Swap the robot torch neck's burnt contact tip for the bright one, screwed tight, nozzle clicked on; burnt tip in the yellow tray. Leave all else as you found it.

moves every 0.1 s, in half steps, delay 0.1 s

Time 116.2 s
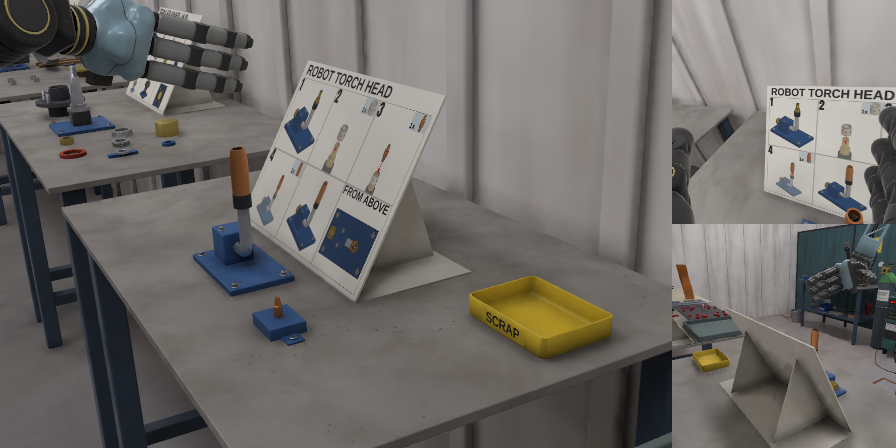C520 R445535545556521580576523440152t500408676i530590678m500590678r470590678e352418492

hold
Ri500503499r500503499
Ri500513494r500513494
Ri500520490r500520490
Ri500527483r500527483
Ri500521485r500521485
Ri500513490r500513490
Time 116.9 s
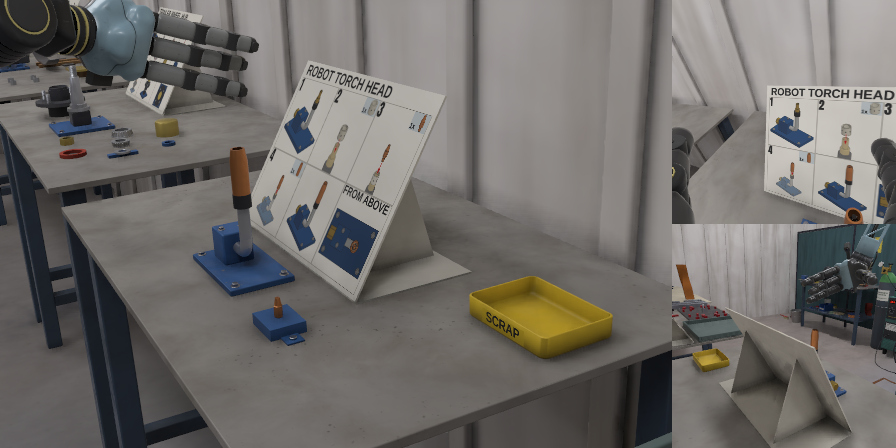C520 R445535545556521580576523440152t500407676i530618663m500590678r470618663e352418492

Ri500507494r500507494
hold
Ri500501499r500501499
R504508491494496499500t500504500m500497500
R511520477484490502500t500507500m500493500
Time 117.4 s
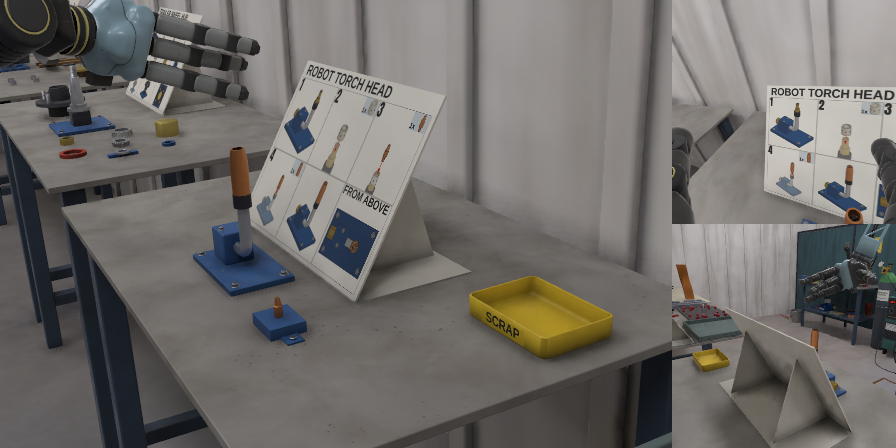C520 R445535545556521580576523440152t500408676i530625657m500590678r470625657e352418492

R518534461474484502500t500510500m500490500
R525544449466478502500t500510499m500490499
R528550442461474501500t500509499m500490499
R529552440459470501500t500508500m500490500
R528552442462470503500t500507500m500490500
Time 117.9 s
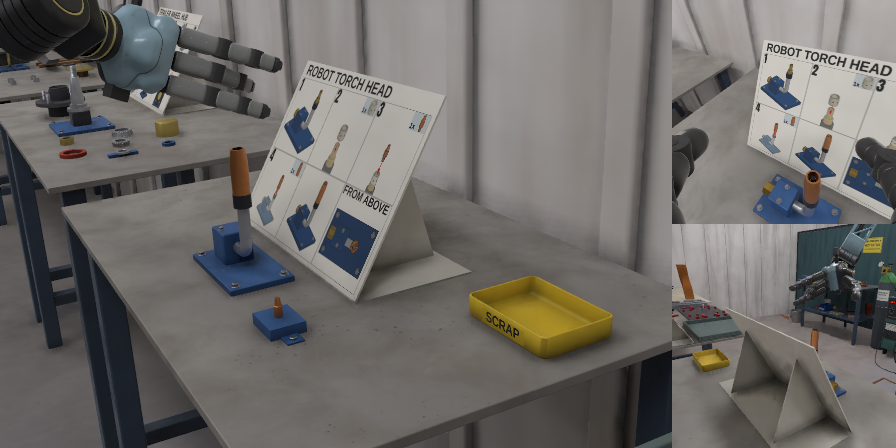C520 R450547532540545580587508452126t500423676i530625657m500572678r470625657e358421488

R528552444462470503500t500506500m500490500
R526546451468474503500t500507500m500489500
R520536461474478504500t500508500m500489500
R511520475484486502500t500508499m500489500
R504508491t500508500m500489500
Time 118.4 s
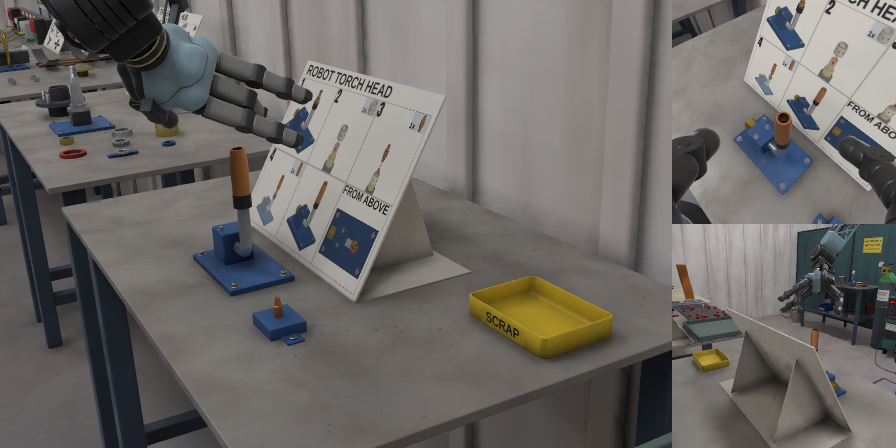C520 R455558521523564573595500470099t500433676i530625657m500556678r470625657e367425485

Rt500508500m500489500
Rt500509500m500489500
R500500500t500510500m500488500
Rt500510500m500488500
Rt500509500m500495500
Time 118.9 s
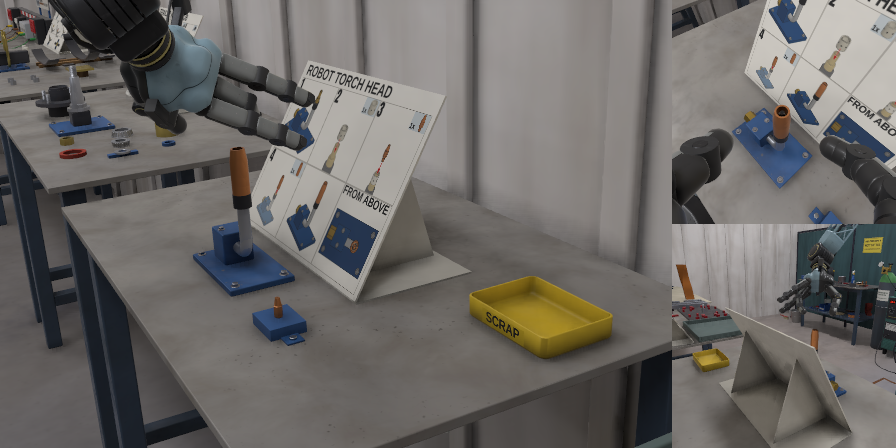C520 R455558520522565573596500471073t500444676i530625657m500540678r470625657e367425486

Rt500509500m500495500
Rt500510500m500496500
Rt500511500
Rt500512500
Rt500508499i500497502m500487497r500497502
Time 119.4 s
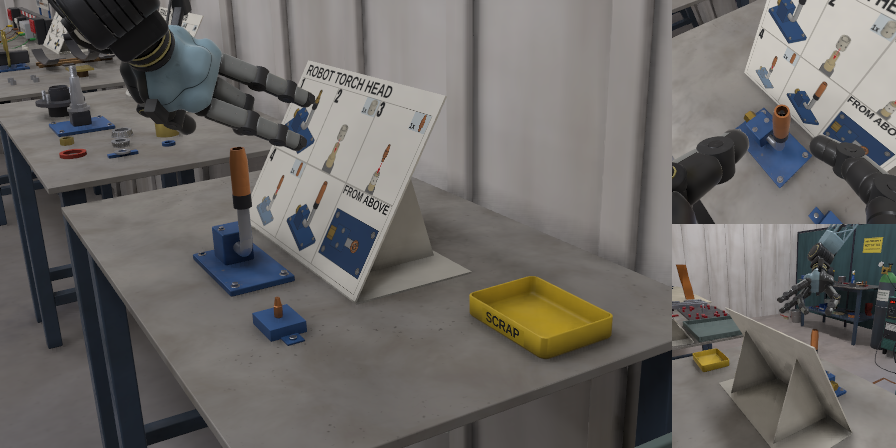C520 R455558520522565573596500471049t500460676i530625657m500533678r470625657e367425486

Rt500501500i500500499m500499500r500499500
R502512510t500502500i500501499m500500501r500501499
R506532525t500505500
R509554539t500504499i500500501m500495499r500500501
R511566547t500501500i500500501m500501500r500500501
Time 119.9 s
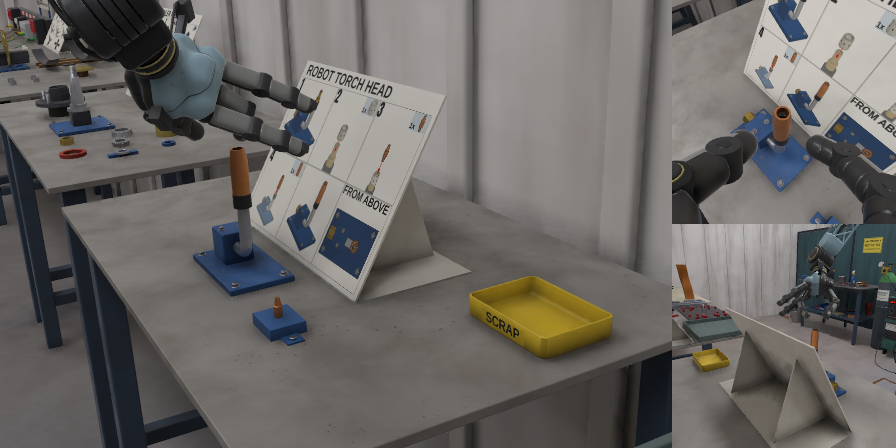C520 R456562524522565573596500471041t500465676i530625656m500530678r470625657e369426485

R510562545t500501500m500499500
R508548541t500501500m500503500
R508534533i500501499r500501499
R506526527m500501500
R507520521
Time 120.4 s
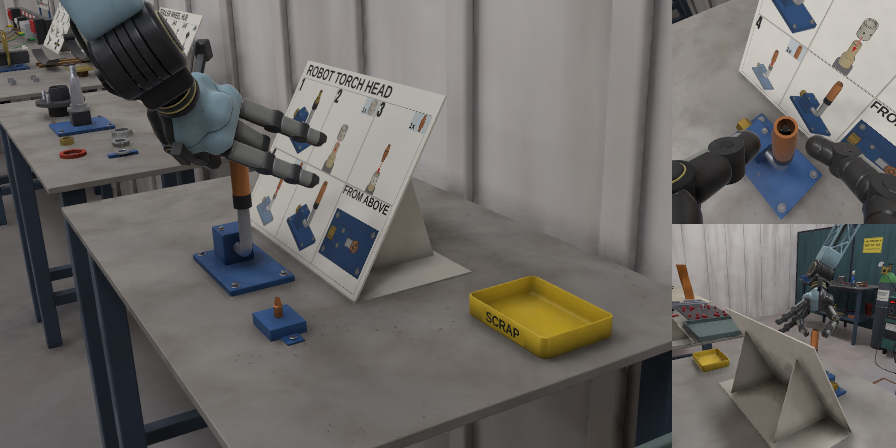C520 R459575534522565573596500471040t500467676i530623659m500530678r470623659e381433485

R503510514
hold
hold
hold
Rt500501500m500499500
Rt500504500m500496500
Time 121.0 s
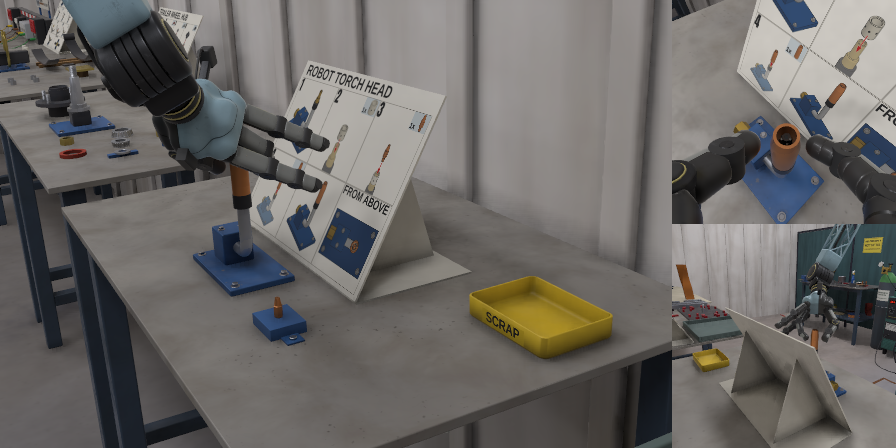C520 R459576536523565573596500470039t500467676i530623659m500529678r470623659e382434485

Rm500496500
Rt500504500m500496500
Rt500504500m500496500
Rt500504500m500496500
Rt500504500m500496500
Rt500504500m500496500
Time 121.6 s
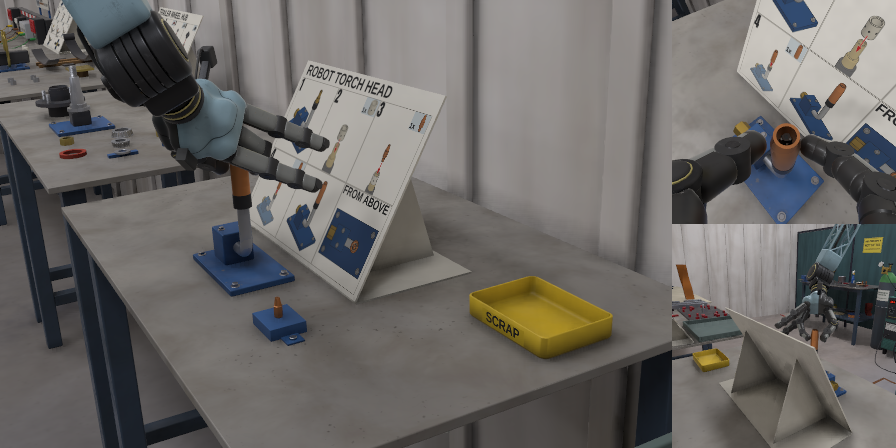C520 R459576536523565573596500470027t500473676i530623659m500523678r470623659e382434485

Rt500504500m500501500
Rt500504500m500501500
Rt500499500m500498499
Rt500510496i500499500m500481493r500500499
Rt500522490i500496503m500464483r500497503
Rt500530485i500493505m500455474r500493505
Rt500529486i500494505m500456475r500493506
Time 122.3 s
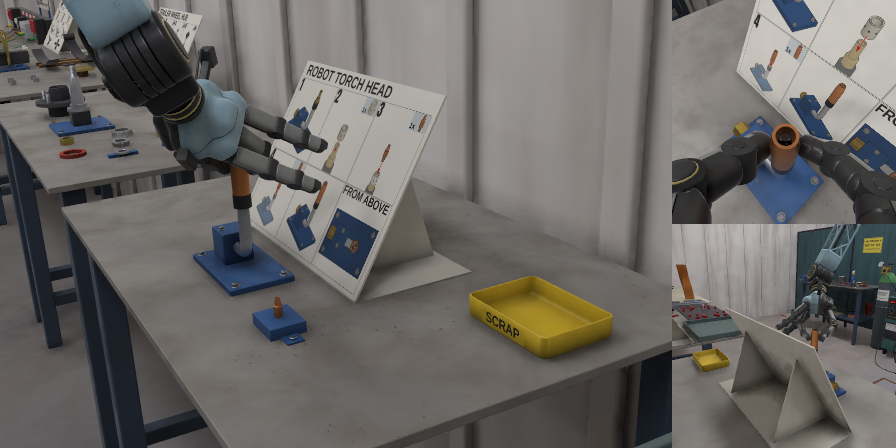C520 R459576536523565573596500470018t500479675i530614666m500520677r470618663e382434485

R500490498i500496503r500492506
R500480500i500498501r500492505
R500464500i500498501r500493505
R498448500i500497502r500494504
R498428499i500494503r500494503
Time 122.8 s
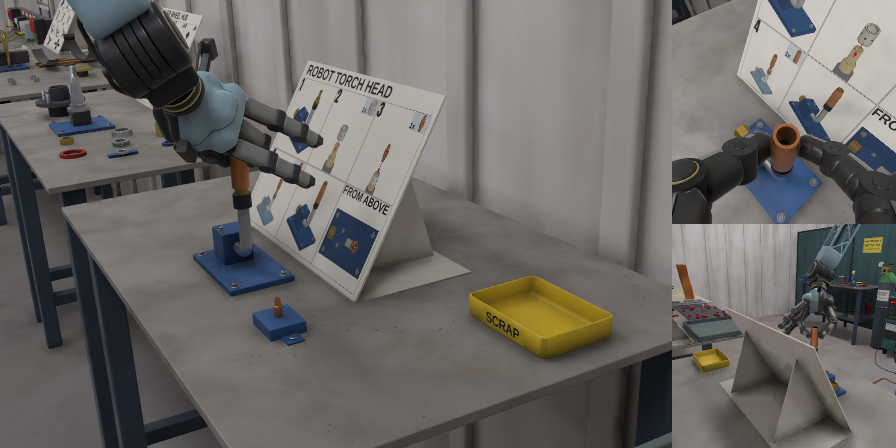C520 R459571536523565573596500470018t500479675i530609669m500520677r470607671e378431487

R498418499i500495503r500498501
R486416493i500496502r500498501
R464428486i500495502r500496502
R434464472
R409502462i500495502
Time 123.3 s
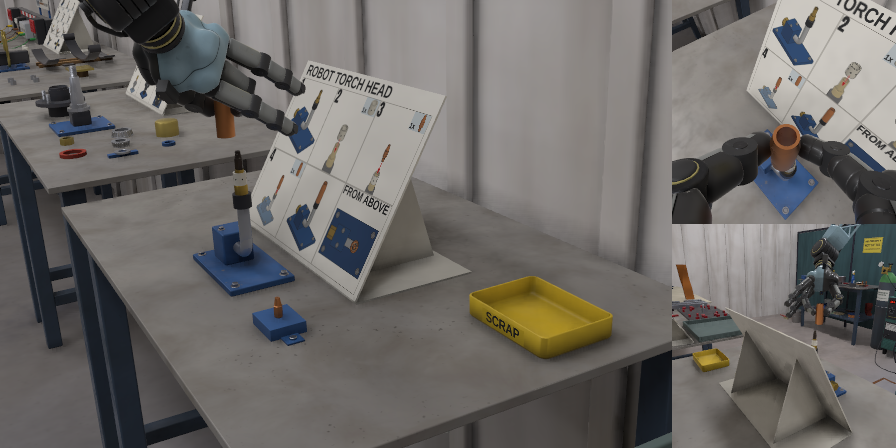C520 R452554533523565572595500470018t500479674i530600674m500520677r470600674e361422491

R395530457500500502500i500495502r500497501
R396544458
R410564465r500497501
R430586471r500497501
R457606481
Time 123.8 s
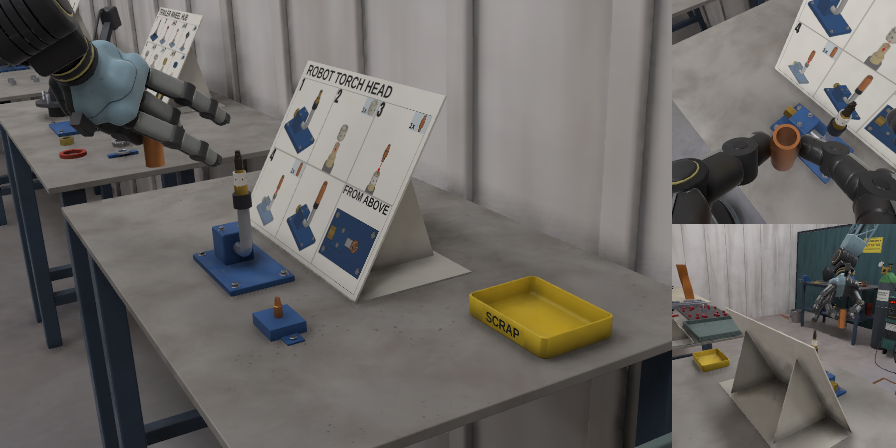C520 R429566524523565573595500470018t500479674i530595676m500520677r470596676e358421487

R477614491
R491618496
R496616499e611574458
R498608499
R498598500
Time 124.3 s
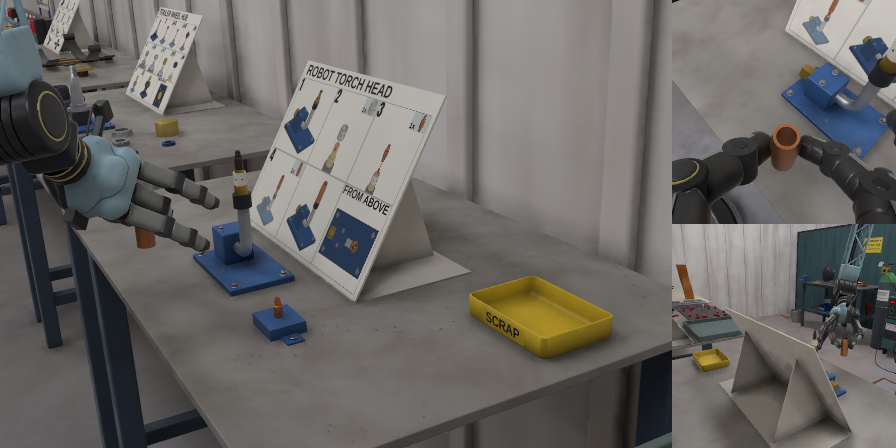C520 R426595523522564573596501470018t500479674i530595676m500520677r470595676e385438475

R498576499498500500500
R498552499
R500530500
R498522500
R500512500
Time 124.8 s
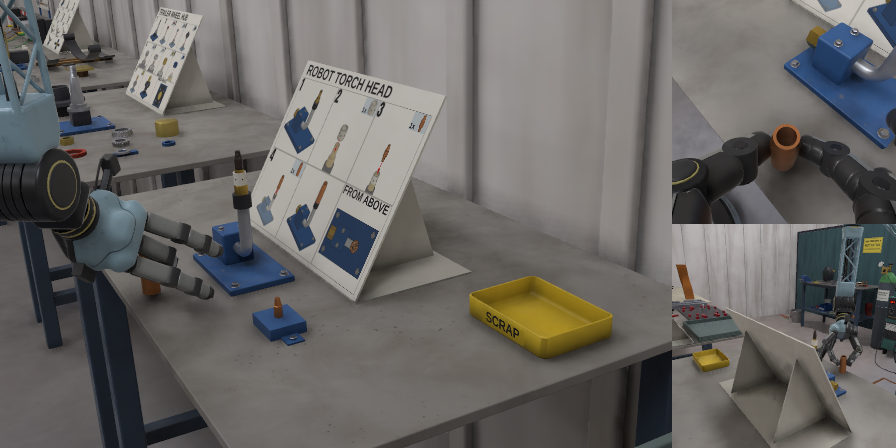C520 R426608523522565573596500471018t500479674i530595676m500520677r470595676e395448470

hold
R500500500
hold
hold
Rt500516494m500474489
Rt500502499m500497499
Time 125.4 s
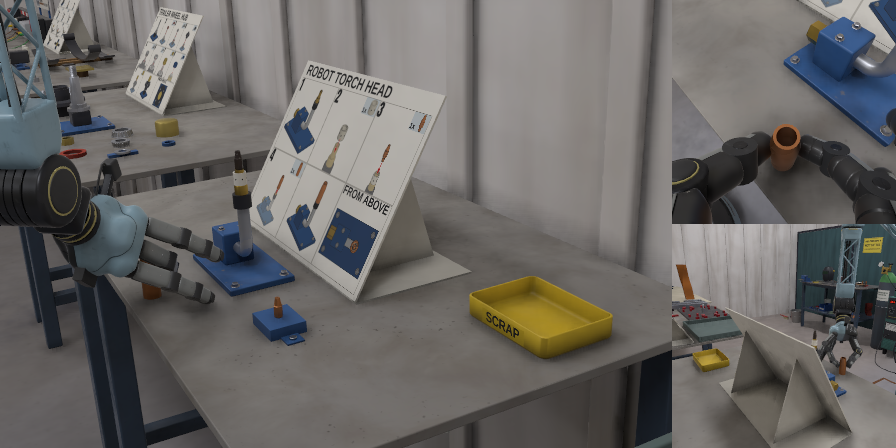C520 R426609523522565573596500470018t500479674i530595676m500520677r470595676e397449470

R500500500500498500500t500499500m500500501
Rm500500499
R500500500500498500500t500499500m500500499
R500496498
R498472492t500496500m500503500
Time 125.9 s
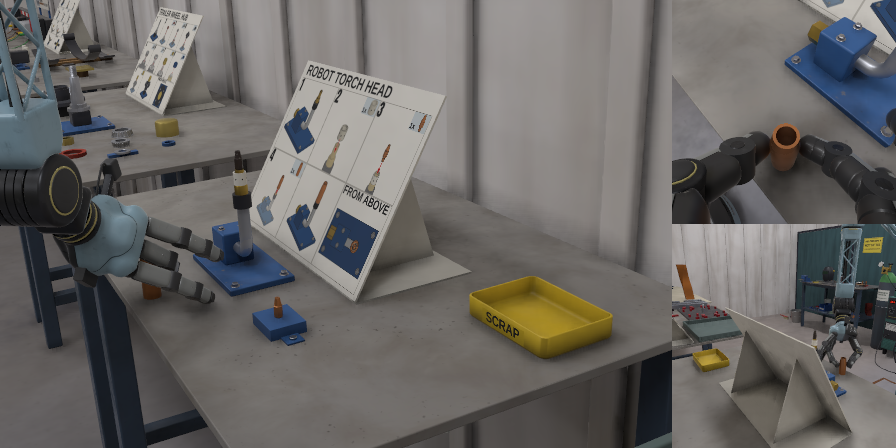C520 R426609523522565573596500471023t500476675i530595676m500523677r470595676e397450470

R499446488499500502500t500490500i500514493m500509500r500514493
R508426492494504508500t500488501i500517491m500510501r500520489e426428534
R521422501487508513500t500492501i500516490m500507501r500522486e416420554
R531426509482512519500t500497501i500516489r500515489
R535438517478516521500i500513490r500510492
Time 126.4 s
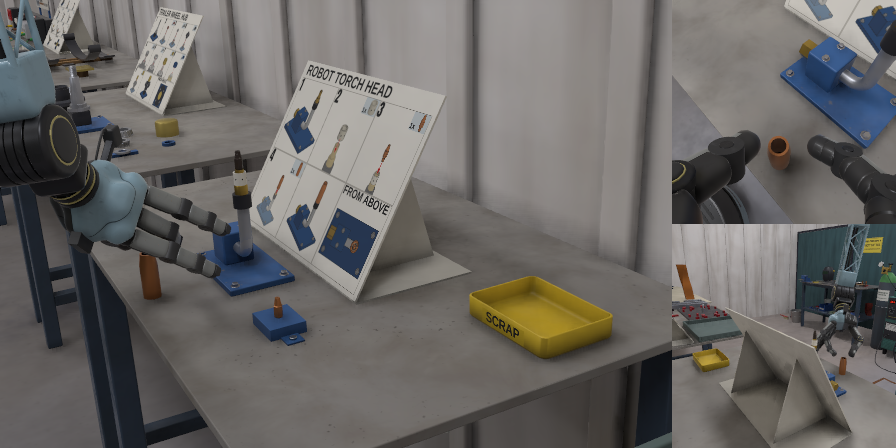C520 R429594521520570568594505468043t500466676i530612666m500532678r470616664e380433480

R540452522476518522500i500509493r500506495
R542458523476518522500r500504497
R540460523478518520500i500504496
R538462522477518518500i500502498
R538462522477518516500
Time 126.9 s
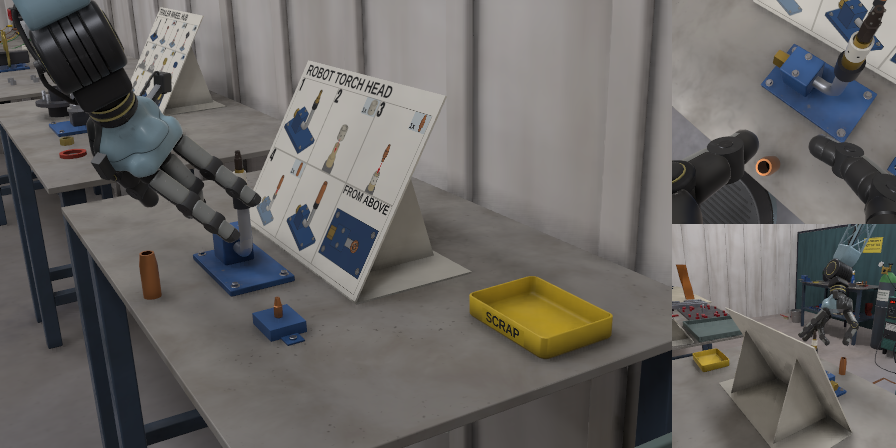C520 R437584525515584552587514453044t500466676i530623658m500533678r470625657e370426495

R538462524477518516500i500503497
R538462524477518516500
R538464522477520516500
R538464522476520514500
R536464524475520514500
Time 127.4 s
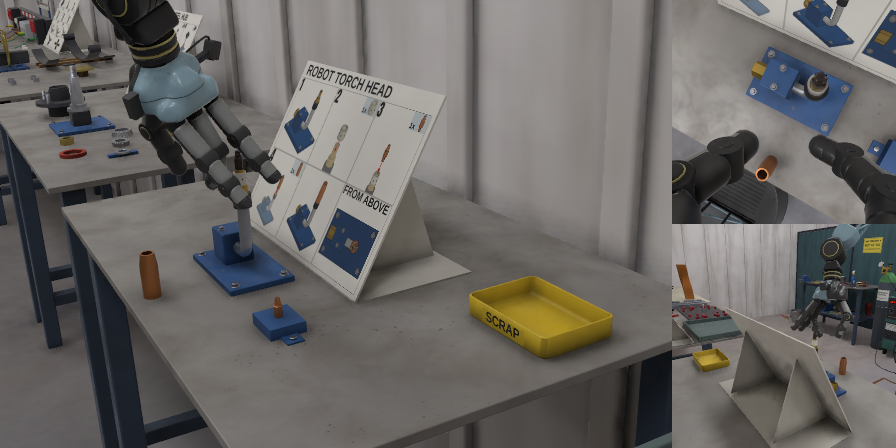C520 R447574530508595531575515436044t500466676i530622659m500533678r470625657e364423512

R539462526474522512500
R541460527472524513500
R543460527470524513500
R538464524472522511500
R531472518477516507500
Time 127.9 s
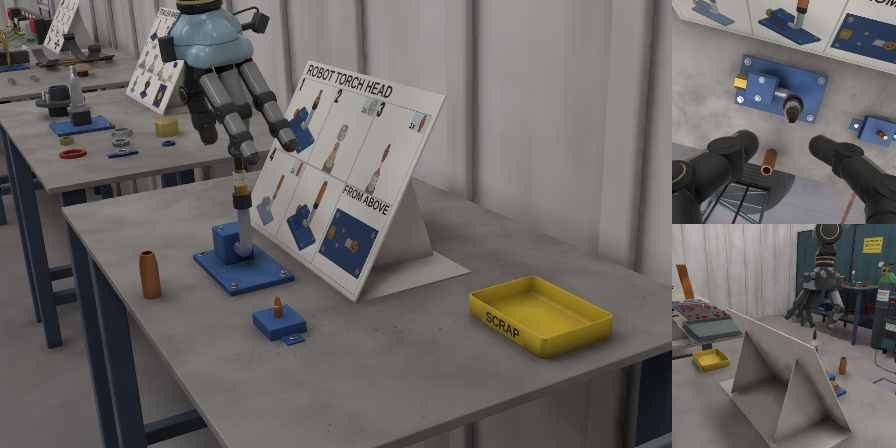C520 R457564536502600508559505420044t500466676i530622659m500533678r470625657e365425526

R517484510486510503500
R507494503
hold
hold
R498504499500524500500t500504500i500503498m500496500
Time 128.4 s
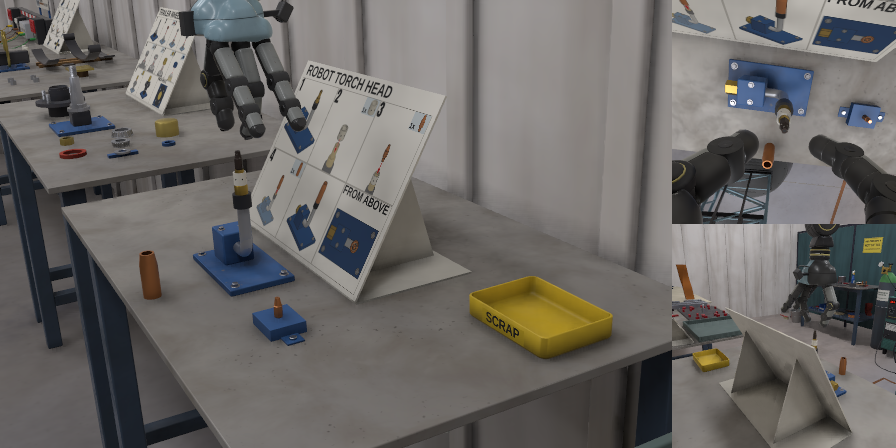C520 R460561538500600500554500416044t500466676i530622659m500533678r470625657e366426530

R498506500500550500500t500508500m500493500
R498510500500576500500t500507500m500490500
R500510500502590500500t500506500m500495500
R500510498502600500500t500505500m500495500
R500510498500602500500t500507498i500498502m500490497r500499501
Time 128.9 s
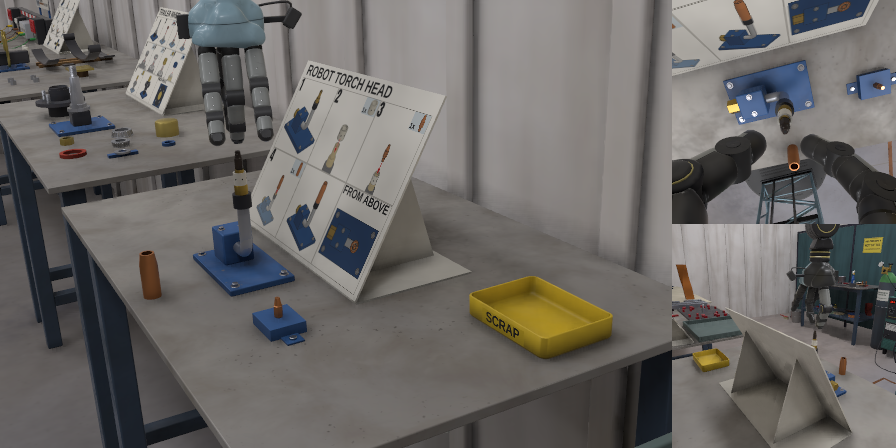C520 R460563538499600500510500401028t500473676i530624657m500524678r470625657e366427534

R498512500498602500500t500502500i500501500m500498500r500500499
R500512500498602500500
R500512498500602500500m500503501r500502498
R500512498500600500500r500505496
R498512499500600500500t500501500
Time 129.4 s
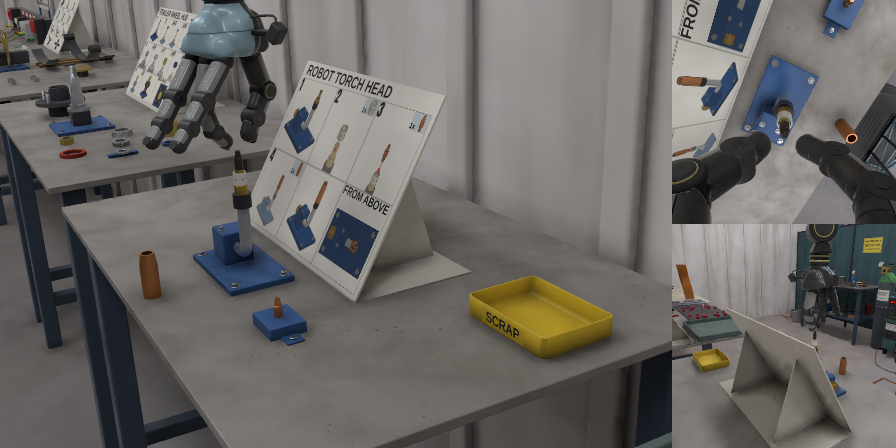C520 R460566537499600501423500437021t500476676i530624657m500521678r470621660e366431546

R498514500500600500500r500502498
R500518500500590500500
R500524498500572500500e503534567
R500528498498546500500e505542573
R499532502e507542566
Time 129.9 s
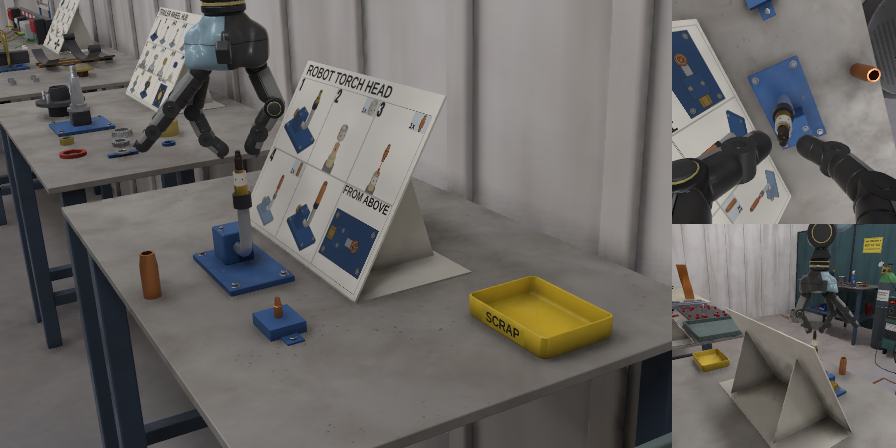C520 R459570537499600501400499507021t500477676i530624658m500521678r470624657e366438560

R500526500500504498500e507528539
hold
hold
hold
hold
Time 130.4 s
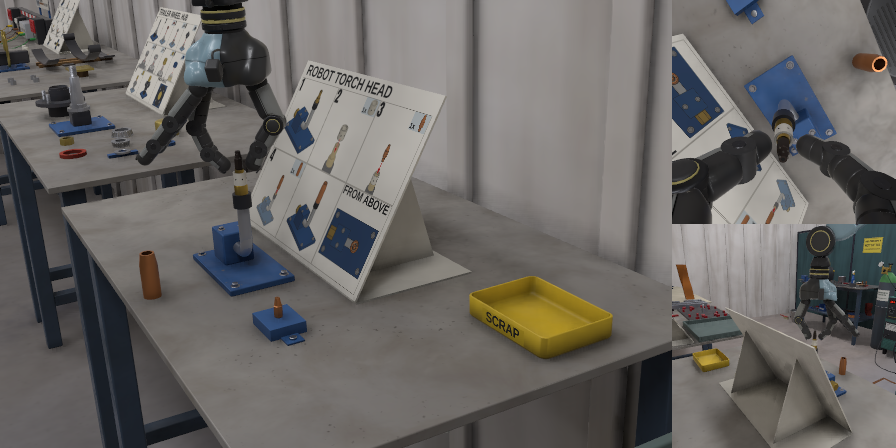C520 R459575537500600501401500512021t500477676i530624658m500521678r470624657e367442565

Rt500502500i500501499m500498500
Rt500505500m500495500
R500500500t500505500
Rt500505500m500495500
Rt500505500m500495500
Rt500499500m500495500
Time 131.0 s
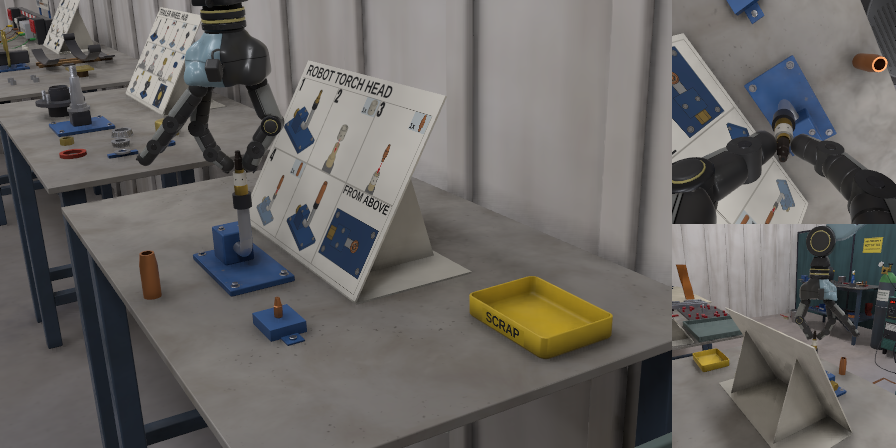C520 R460575537500600501401500511009t500482676i530623658m500515678r470624657e367442565

Rt500501499m500499499
Rt500513494i500499501m500481491r500496503
Rt500525488i500496504m500466480r500493506
Rt500531483i500492507m500457472r500492506
R500498500500494500500t500530484i500491507m500458473r500492506
R500498500498476500500i500492506r500492506
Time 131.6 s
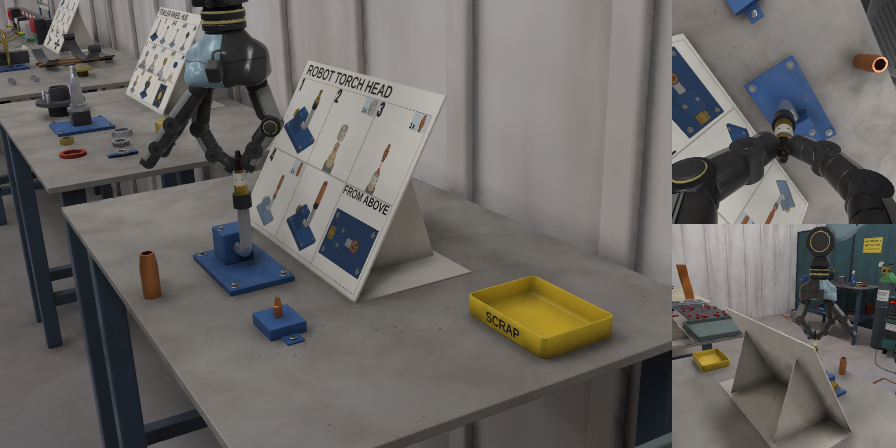C520 R460575537500600501401500510005t500484675i530616664m500513677r470616664e367442565

R500498500498452500500i500492506r500492505
R499498502500424502500i500492505r500492505
R499498502500404502500i500495503r500492505
R499498502500396500500r500492505
R497498505500394500500i500496502r500492505
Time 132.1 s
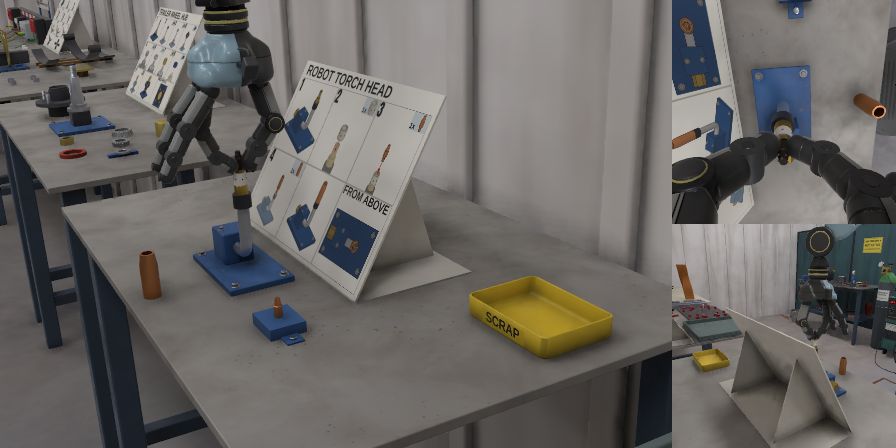C520 R460575537499600500414499448004t500485675i530606671m500512677r470604672e369437556

R497498503502394500500i500495503r500493504
R497498503502394501500
R497498503502394500500i500496502
R496498501500394500500
R496498501500394500500
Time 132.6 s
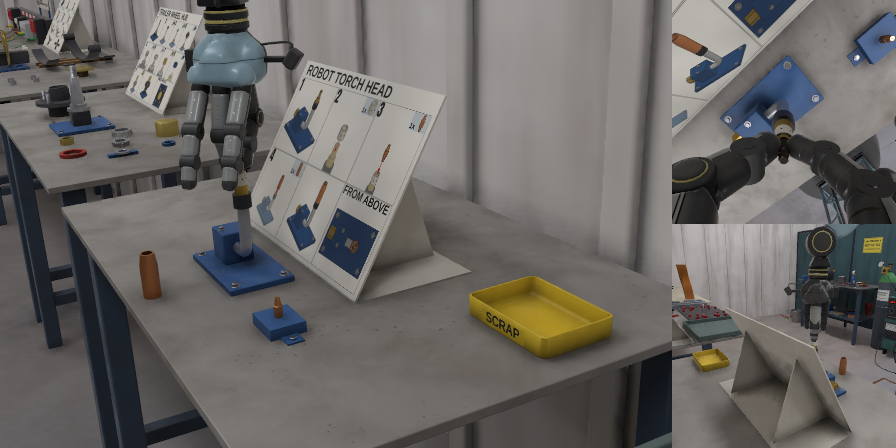C520 R460575537500600500489500401003t500485675i530600674m500512677r470597676e370433544

R496498501500396502500i500498501
R496498501502398501500
R496498499502400501500
R496498499502400500500
R496498499500398500500
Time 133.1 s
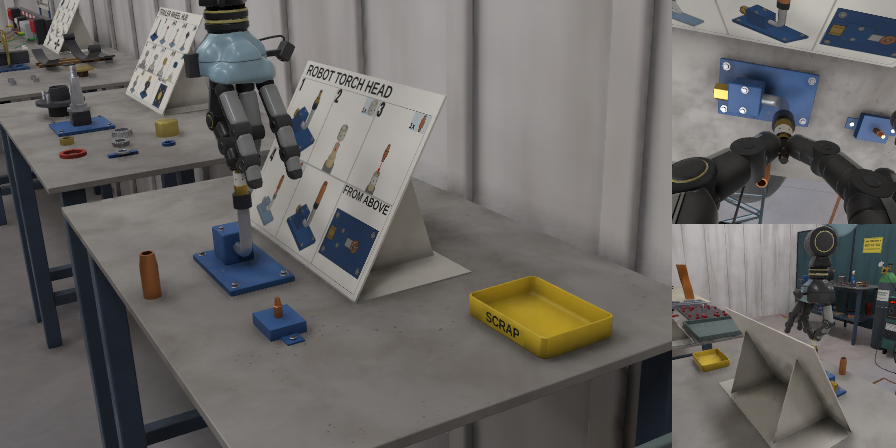C520 R460575538500600500570500429003t500485675i530598675m500512677r470597676e372431534

R496498499500398502500
R498500499500400502500
R498500499500400502500
R498498499502400500500
R498500499502398501500
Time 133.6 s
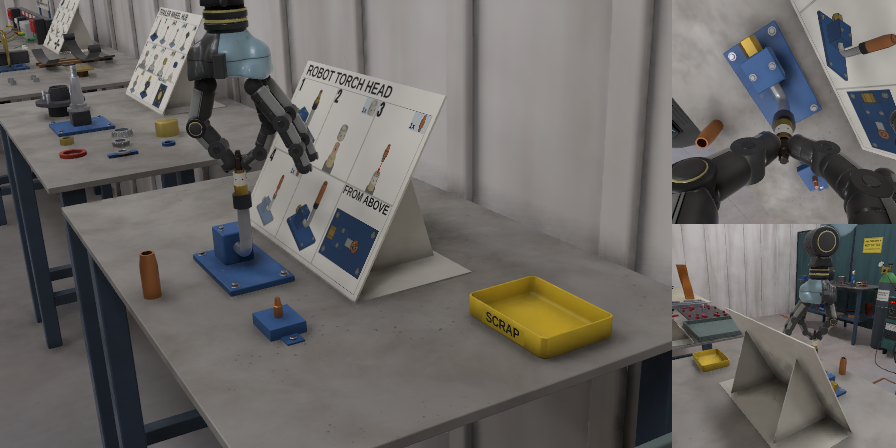C520 R460574538500600500600500508003t500485675i530598675m500512677r470597676e374429525

R499500496500398502500
R500500498500400502500
R500498498500400500500
R501500498500400500500
R502500500500400500500
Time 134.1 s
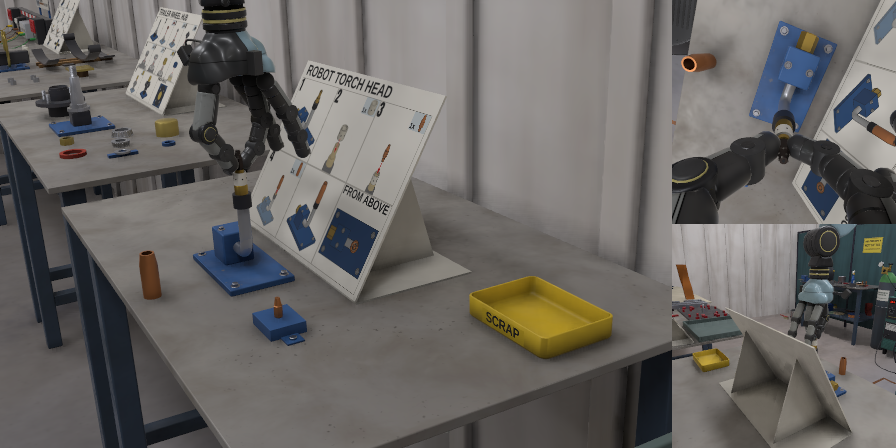C520 R459574538500600500557500582003t500485675i530598675m500512677r470597676e376429517

R502500500500400502500
R502500500500400502500
R502500500500402500500
R502500501502416500500
R502500501502434500500
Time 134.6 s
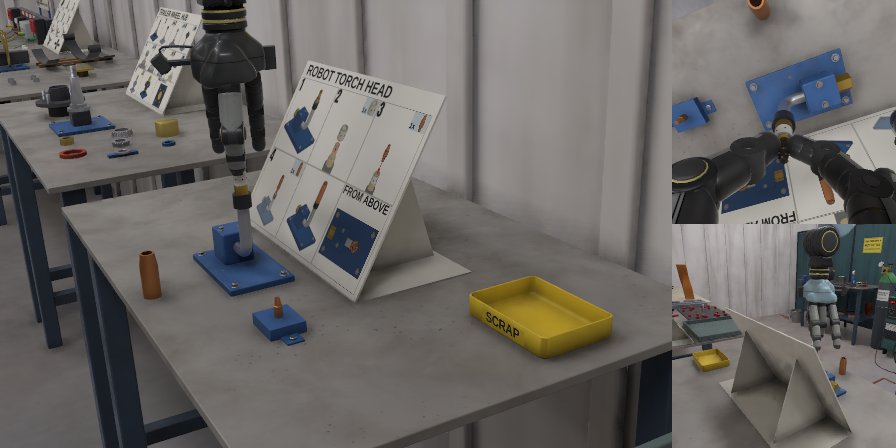C520 R459574537499600500477500597003t500485675i530598675m500512677r470597676e378429509

R502500501500460500500
hold
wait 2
Rt500516493i500499500m500475488
Rt500502499i500499500m500497499
R503500503500504500500t500499500i500501500m500500501
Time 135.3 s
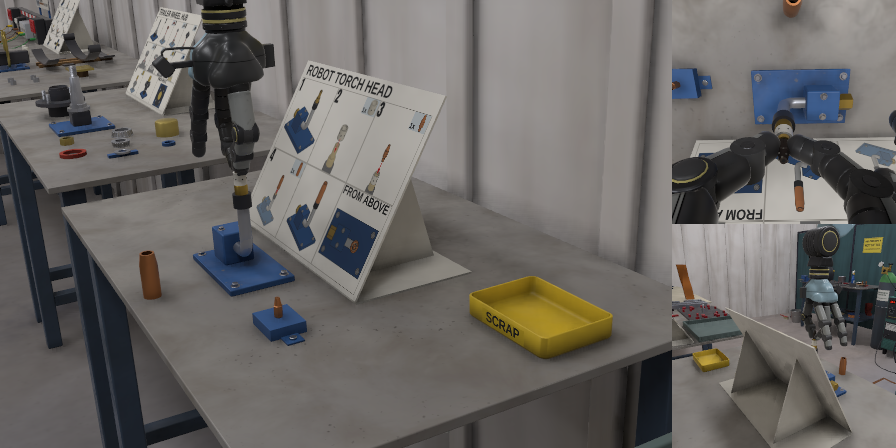C520 R459574537499600500460500592005t500484675i530597675m500513677r470597676e378430507

R503500503500506500500i500501500m500500499
R502500501500510500500t500500499m500500499
R500500502500518500500t500500499m500500499
R500500500500534500500t500496500m500504500
R500500500500554500500t500495500i500513492m500506500r500513492
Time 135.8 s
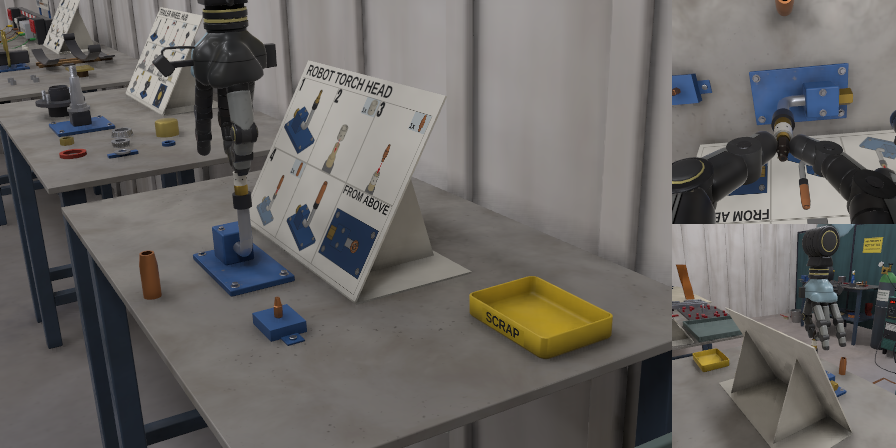C520 R460574537499600500472500596011t500481675i530598675m500515677r470597676e378430509

R500500500500576500500t500494501i500519488m500506501r500517490
R500500500500590500500t500497501i500519487r500516490
R500500500498596500500i500513490r500515489
R500500500498598500500i500508493r500511491
R500500500498598500500i500505495r500508493
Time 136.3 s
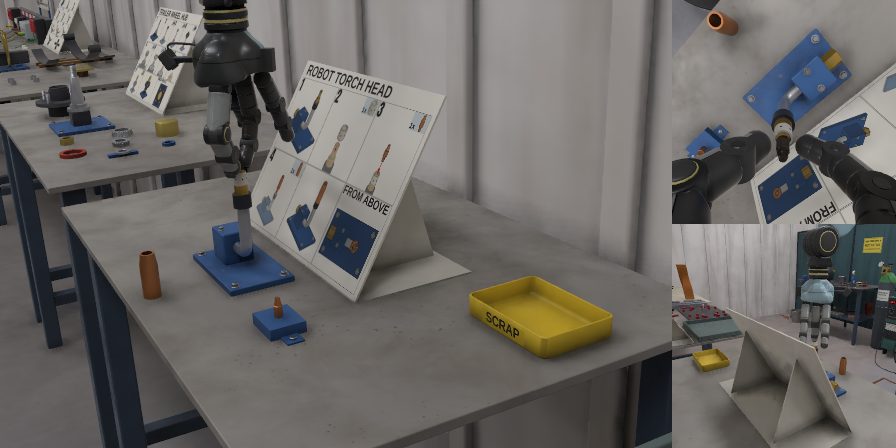C520 R460574537499600500538500592021t500476676i530620661m500521678r470618662e377429514

R500498500500598498500i500503497r500504496
R500498498500598498500r500502498
R498498500500598500500
R498500500500598500500i500501500
R500500500498598500500r500501500
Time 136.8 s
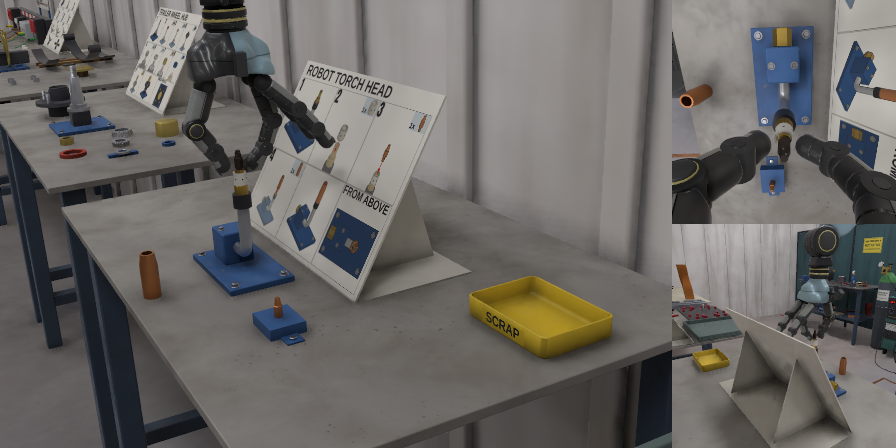C520 R460574537499600500597500523021t500476676i530625657m500521678r470624657e374429523

R500500500498600500500
R500500500500600500500
R500500500500602500500
R500500500500602500500
R500500502498602500500
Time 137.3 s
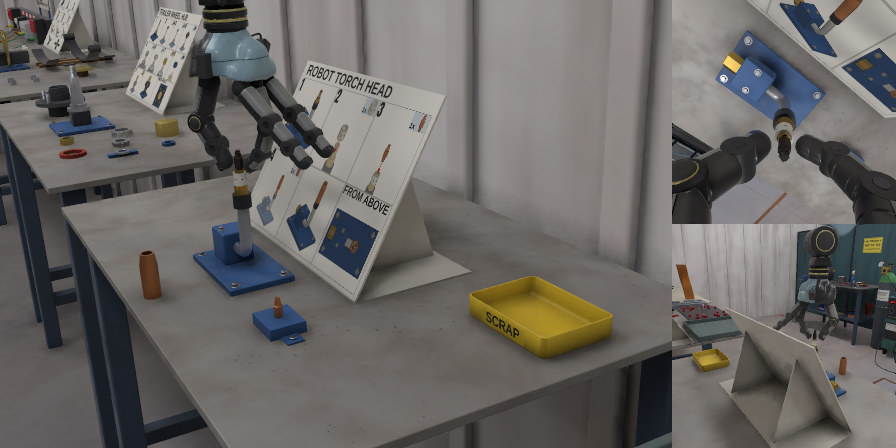C520 R460574537499600500579501439021t500476676i530625657m500521678r470625657e373430532

R500500500498602499500
R500500500498602499500
R500500500500602498500
R500500500500602500500e492512547
R500500500500602500500
